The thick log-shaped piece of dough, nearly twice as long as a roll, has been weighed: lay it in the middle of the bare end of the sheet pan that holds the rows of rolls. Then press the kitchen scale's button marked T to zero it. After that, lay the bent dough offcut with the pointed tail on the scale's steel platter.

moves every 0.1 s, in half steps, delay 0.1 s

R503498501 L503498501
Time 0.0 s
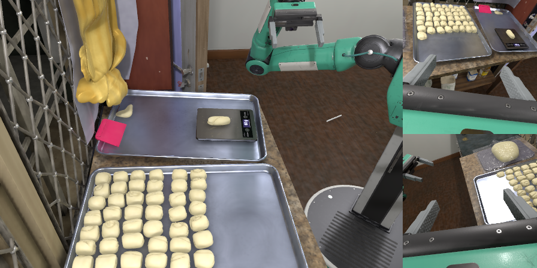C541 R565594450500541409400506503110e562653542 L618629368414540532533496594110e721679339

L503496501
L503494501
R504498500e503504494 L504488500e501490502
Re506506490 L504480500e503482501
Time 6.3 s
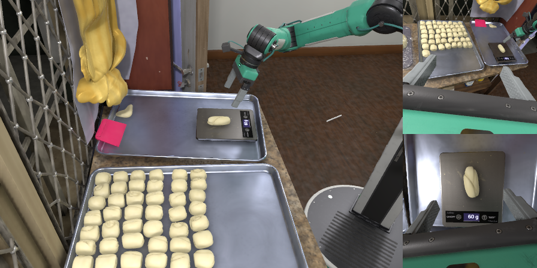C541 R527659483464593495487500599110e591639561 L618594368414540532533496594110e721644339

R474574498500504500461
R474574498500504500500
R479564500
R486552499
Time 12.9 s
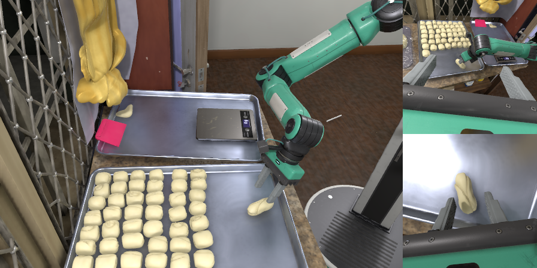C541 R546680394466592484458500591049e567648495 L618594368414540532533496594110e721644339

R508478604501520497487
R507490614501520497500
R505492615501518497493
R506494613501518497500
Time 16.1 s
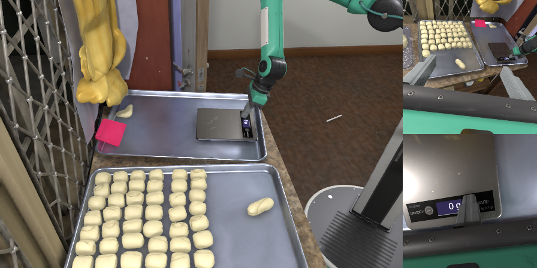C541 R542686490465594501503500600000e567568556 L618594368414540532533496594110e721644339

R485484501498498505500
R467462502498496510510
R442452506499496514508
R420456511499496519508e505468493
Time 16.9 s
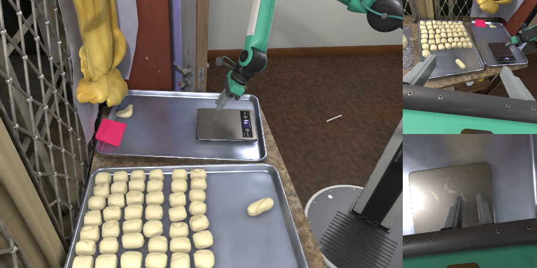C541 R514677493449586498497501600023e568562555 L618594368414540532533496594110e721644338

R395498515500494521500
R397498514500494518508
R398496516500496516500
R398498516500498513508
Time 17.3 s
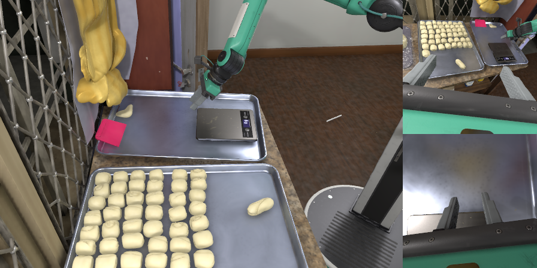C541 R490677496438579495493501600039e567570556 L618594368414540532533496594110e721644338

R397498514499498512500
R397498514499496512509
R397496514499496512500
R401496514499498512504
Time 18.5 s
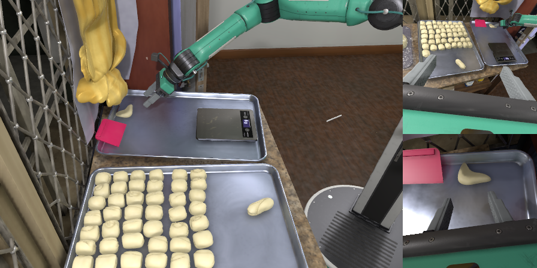C541 R450677503428569493490500599060e564604552 L618594368414540532533496594110e721645338

R499498498
R476504497498494501500
R450510495499488503503
R436516491501484502500
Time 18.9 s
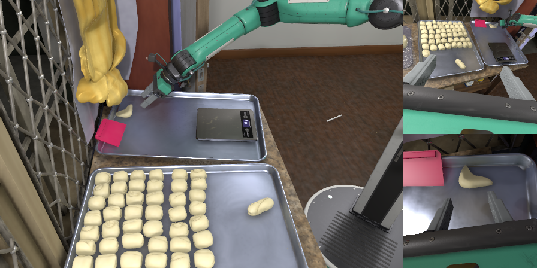C541 R446679502429569490487500599061e563607550 L618594368414540532533496594110e721644338

R434516490501480502500
R442518490499478503500
R453522493500478504500
R469526494502480504500
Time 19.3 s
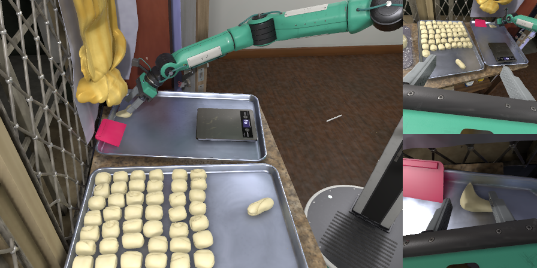C541 R432684499431569479471501596063e559620535 L617594368414540532533496594110e721644338

R486524494501484502500
R498516496
R504506500501498502500
hold
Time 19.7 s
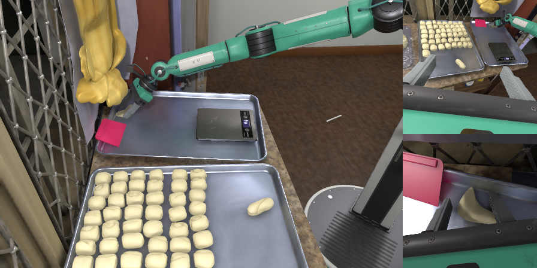C541 R429689498433568472462500593063e556625520 L617594368414540532533496594110e721644338

R504494500500500500466
R504496500
hold
hold
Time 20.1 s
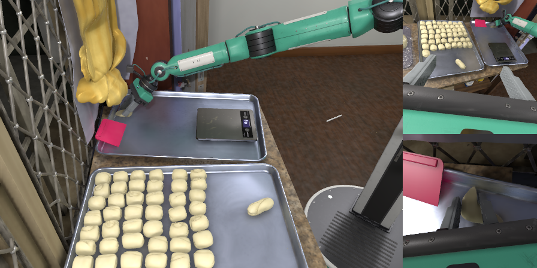C541 R429690498433568472462500592029e556625520 L618594368414540532533496594110e721644338

R505496502500500500497
hold
hold
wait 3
R506496499501500502503
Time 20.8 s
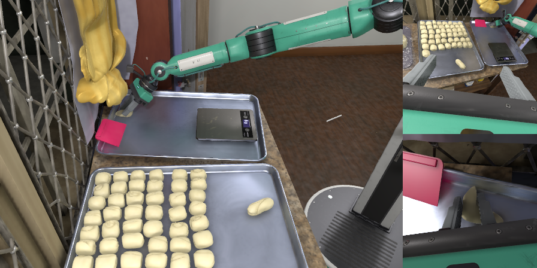C541 R429690498433568472462500592027e556625520 L617594368414540532533496594110e721644338

R508496498
R508496498500500500500
R506496499499500498497
hold
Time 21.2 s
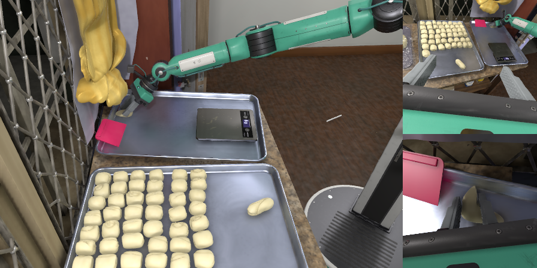C541 R429690498432568472462500592030e556625521 L617594368414540532533496594110e721644338

hold
hold
hold
R509482500499508503497
R514470501498514501500
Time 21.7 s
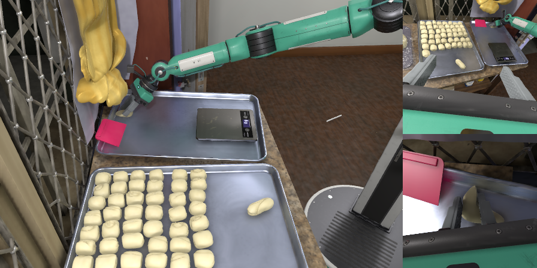C541 R430690498433568472462500592027e556625521 L618594368414540532533496594110e721644338

R525464505500520500500
R533464503500524500500e515476558
R539464502498526501500e516482551
R541468501497526499500
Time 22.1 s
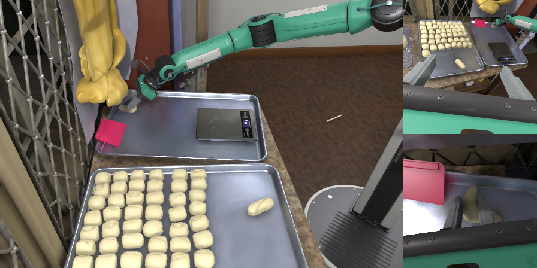C541 R432684499429568481473499596024e559620534 L617594368414540532533496594110e721644338

R535474502498522501500
R519486501
hold
R503496501499500498500
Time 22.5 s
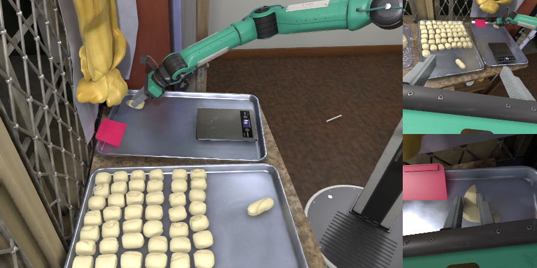C541 R439678499427568493490500600024e561616542 L618594368414540532533496594110e721644339

hold
hold
hold
hold
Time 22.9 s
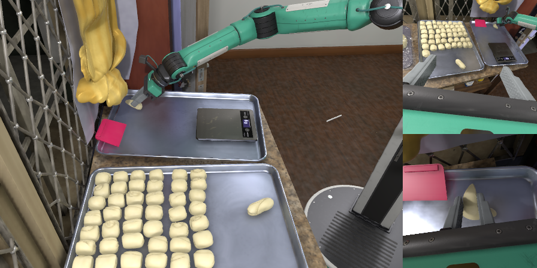C541 R439678499427568493490500600024e561615542 L617594368414540532533496594110e721644339

hold
hold
R536494492501500497496
R570490483500500496500
R593486480500500496500
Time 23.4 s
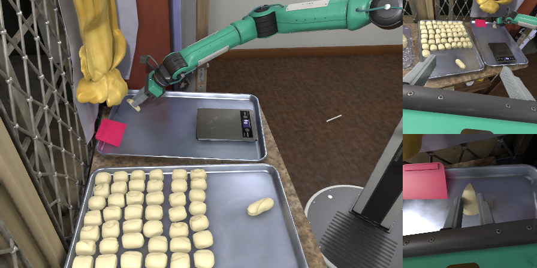C541 R442678498428569493490500600020e562614544 L617594368414540532533496594110e721644339

R603486477501500493500
R607488475502500490500
R607488475502500490500
R607488475500500491500
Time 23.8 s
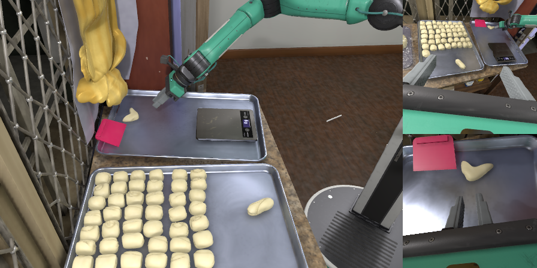C541 R463675494431572494491500600020e565597554 L618594368414540532533496594110e721644339

R607486475500500491500
R608486477500500491500
R608486477502500490500
R607486475502500490500
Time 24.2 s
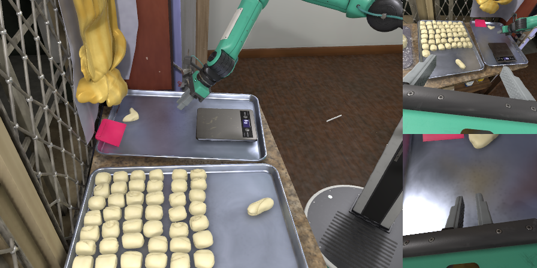C541 R482673489434575494490500600020e565578556 L617594368414540532533496594110e721644339

R605486476500500491500
R605486476500500491500
R600490476500500491500
R575512478501500493500
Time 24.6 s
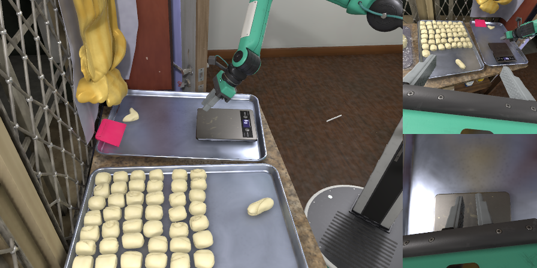C541 R507670483440580494490500600020e566569555 L617594368414540532533496594110e721644339

R543536484
R510550490501500497500
R489550497
R486540499
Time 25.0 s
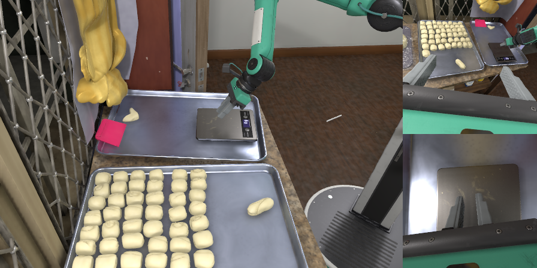C541 R517677479443582494490500600020e565577556 L618594368414540532533496594110e721644339

R493526499500500500529
R500512500
R503504501
hold
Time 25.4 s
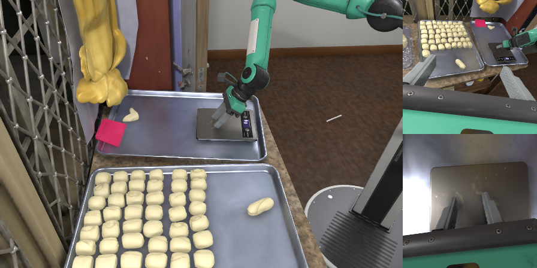C541 R515684479443582495490500600049e565585556 L618594368414540532533496594110e721644339

hold
hold
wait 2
R500496500
hold
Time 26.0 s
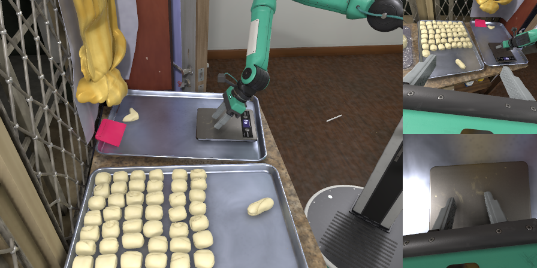C541 R515684479443582495490500600049e565585556 L618594368414540532533496594110e721644339

hold
R503498501
hold
R501494502
R489478501499500503500
R472462503498500505500
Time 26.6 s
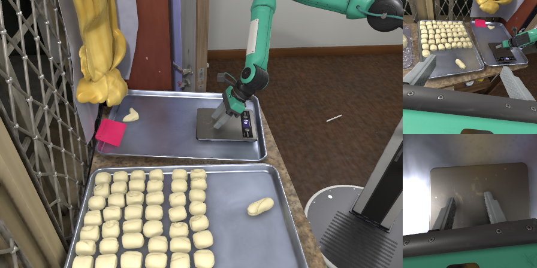C541 R514683479443582495490500600049e565585556 L617594368414540532533496594110e721644339

R448458512498498510500
R426464519499498512504
R414480525498500510500
R410494530498500510500
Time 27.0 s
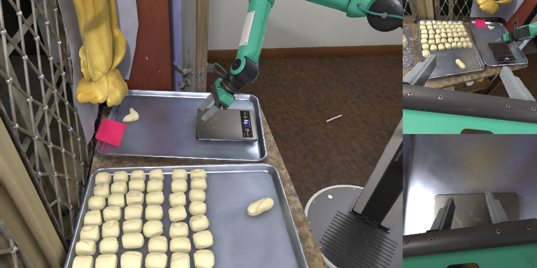C541 R501676482437578493490500599053e565579556 L618594368414540532533496594110e721644339

R410500532498498510500
R410500532498498510504
R411500529500500509500
R411500529500500509500
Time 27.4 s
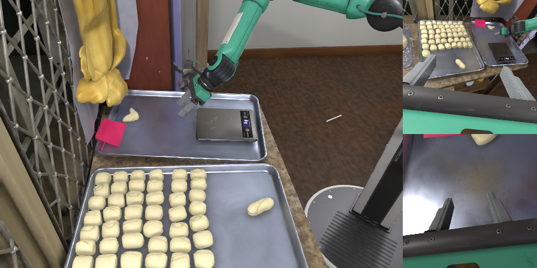C541 R480676488433574492489500599057e565584556 L617594368414540532533496594110e721644339

R412500531499500507500
R415502532499500507503
R429500524
R449500518500500504500
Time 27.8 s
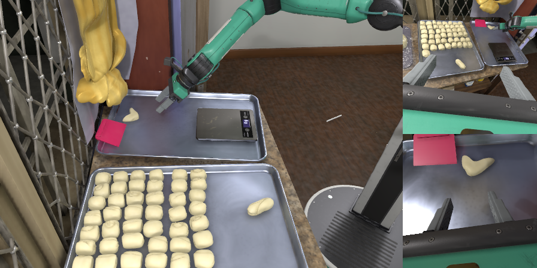C541 R460677495430571492489500599060e564597554 L617594368414540532533496594110e721644339

R473496510
R495496503
hold
hold
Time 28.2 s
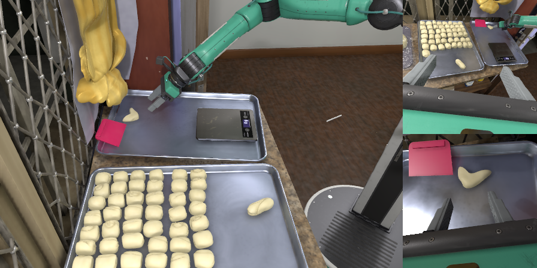C541 R455678497429570492489500599060e564603552 L618594368414540532533496594110e721644339

R474506498502488499503
R448514496503476496500
R444516493503468494500
R452512494503464494500
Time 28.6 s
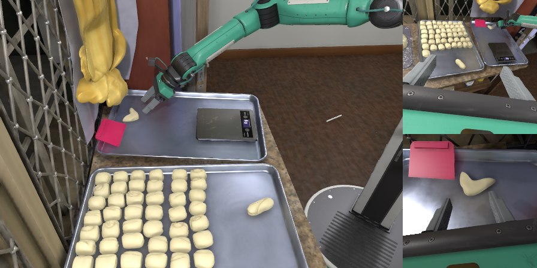C541 R449680496431571486480500598063e563608549 L618594368414540532533496594110e721644339

R460508494503464496500
R469508496504464495500
R473514496504466495500
R478522493504468495500
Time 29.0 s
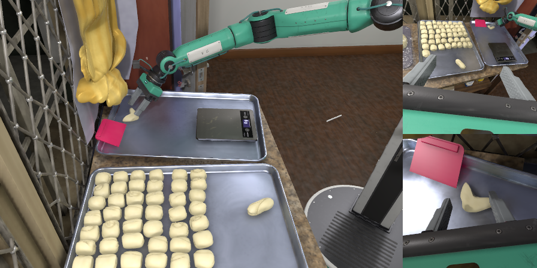C541 R439683494442575468451499587063e559618537 L618594368414540532533496594110e721644338

R487526493503474496500
R494524494504482498500
R501512497503490501500
R506500499
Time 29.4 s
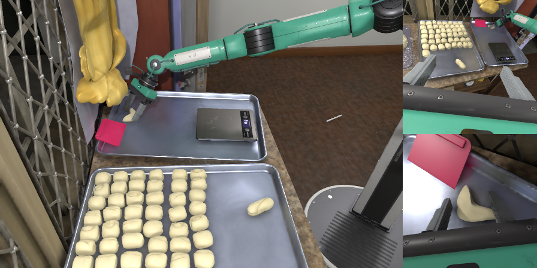C541 R436689493450577460437500578063e554621516 L617594368414540532533496594110e721644339

hold
R506496503502502499461
hold
R504496498500500500500
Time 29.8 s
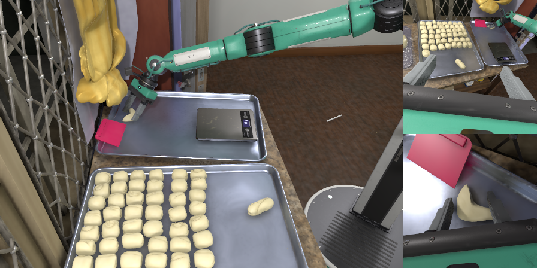C541 R436690492451577460437500577046e553621514 L618594369414540532533496594110e721644338

hold
R507496501500500500497
hold
hold
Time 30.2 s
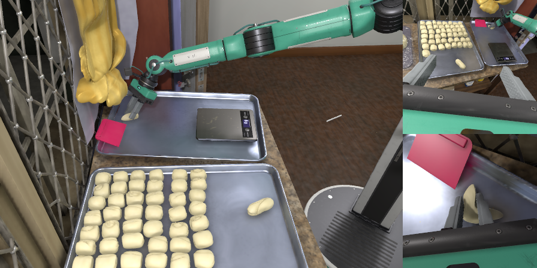C541 R436690492451577460436500577022e553621513 L617594368414540532533496594110e721644339

hold
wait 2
R507484505501508502500
R517474502501514502500
R537472501498520501497
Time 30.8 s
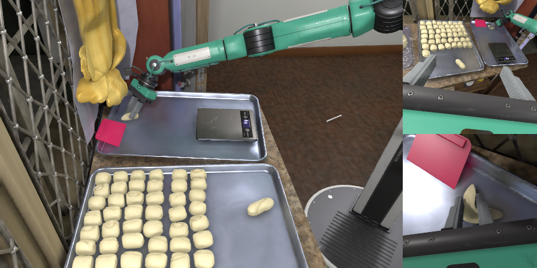C541 R436690492451577460437500578022e554621517 L617594368414540532533496594110e721644339

R549472499497526499496
R561476499498528501500
R566480501498530501500
R562484501497528499500
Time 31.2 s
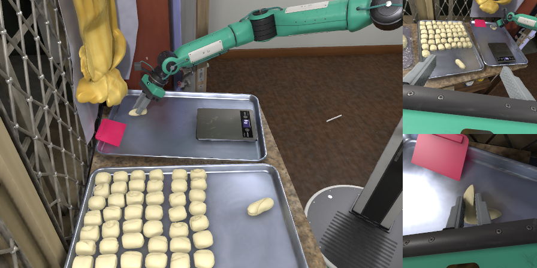C541 R444684494443577472454499589018e560615541 L618594368414540532533496594110e721644339

R548486501497522499500
R528490501497512499500
R512494501500504500500
hold
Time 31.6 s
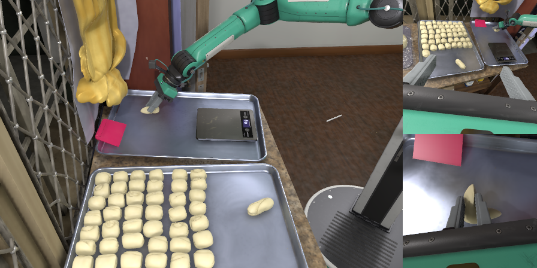C541 R454681494439577480469500595018e563604550 L618594368414540532533496594110e721644339

hold
R517494498499500498500
R531492495501500497500
R541490492501500497500
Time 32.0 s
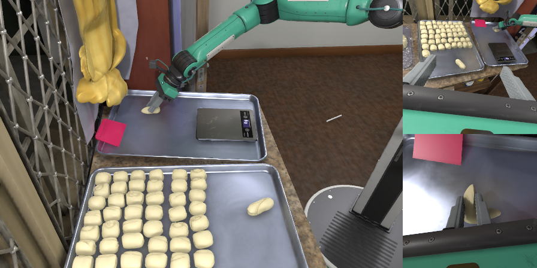C541 R455681494439577481470500595018e563603550 L617594368414540532533496594110e721644339

R551488489501500497497
R573486484502500495496
R594482477502502495492
R600482476502502495500
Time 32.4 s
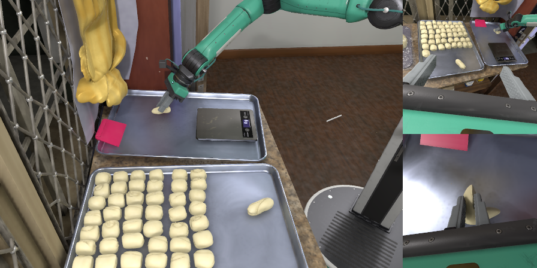C541 R466679491441579482470500595015e564594554 L617594368414540532533496594110e721644339

R563488487500500496508
hold
hold
R503498501500500500500
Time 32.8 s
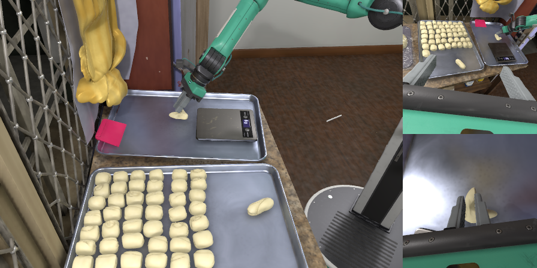C541 R480677488443580482471500596016e565584556 L618594368414540532533496594110e721644339

R504496500 L504498500
R505496502502496499540
R509496504503488496540
R514496509504482491531
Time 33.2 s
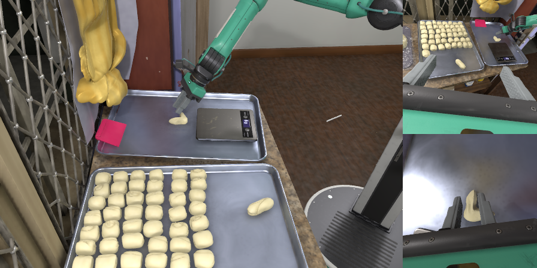C541 R480677488444581482469500595037e565583556 L618594368414540532533496594110e721644338

R517498511507476487500
R517498511509472486500
R517498511509470486500
R518498513509470486500
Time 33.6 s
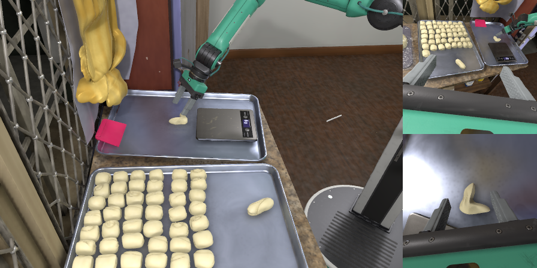C541 R482677490454586477453498588068e566580557 L618594368414540532533496594110e721644338

R518498513509470486500
R517496511507472487500
R516496509506476490500
R511496508505484493500
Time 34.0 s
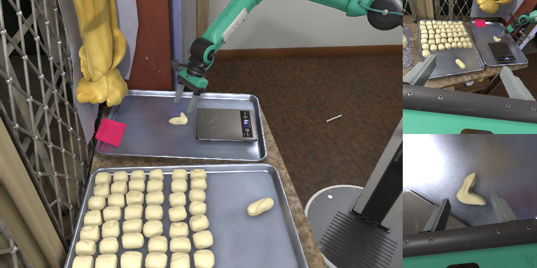C541 R485677492467591474437499577068e566578557 L618594368414540532533496594110e721644338

hold
hold
hold
R496516484504494495490
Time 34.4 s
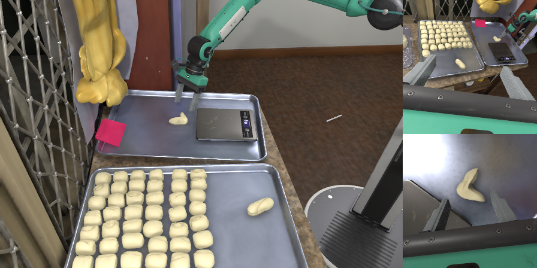C541 R487677493474593474429500571068e566579557 L618594368414540532533496594110e721644338

R493536470508488494487
R492546472508490494500
R495542482
R500534491502498499500
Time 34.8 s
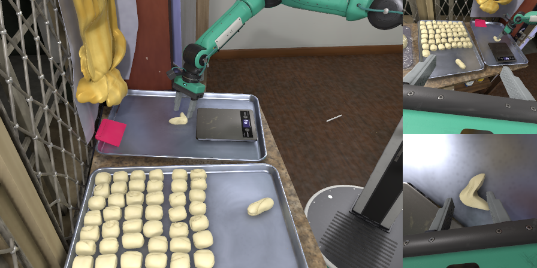C541 R485684489479595476425500566055e564593555 L617594368414540532533496594110e721644338

R504526498
R504514500
R503504501
hold
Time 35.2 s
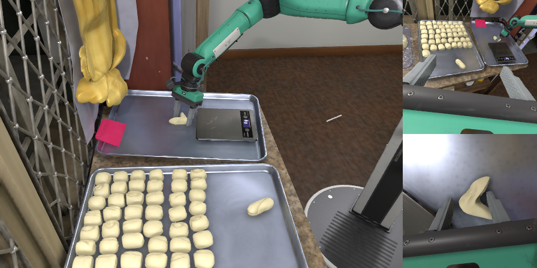C541 R485691488480595477425500566055e564600553 L618594368414540532533496594110e721644338

R503498501500500500471
hold
hold
hold
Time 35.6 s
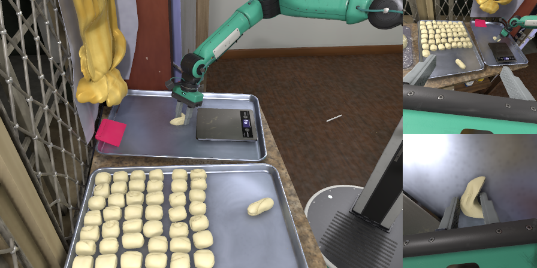C541 R485691488480595477425500566027e564600553 L618594368414540532533496594110e721644339

hold
hold
R503480501499502503494
R503462501
R507446501500504500500
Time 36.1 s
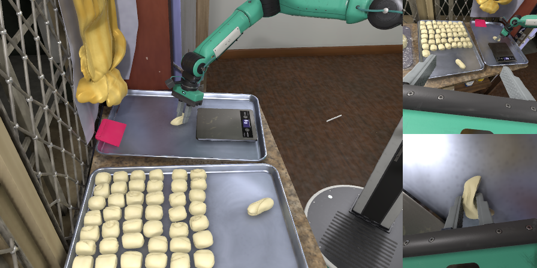C541 R485689488479595477425500566022e564598553 L617594368414540532533496594110e721644338

R516440496500506500500
R540450490500512500500
R567468485500518500500
R584482480498520501500
